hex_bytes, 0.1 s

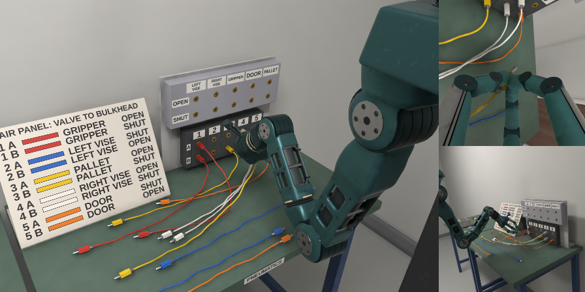R 141 592 1002, 23 58 78, 91 -42 5, 1, tips 0 -11 152, 1 1 146, -11 7 151. Base. Camera 739, 2 50 86, 100 -5 0

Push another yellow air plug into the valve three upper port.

8BD80088B907899723FFF8008267E37DD7E87E68267E67E0800800800
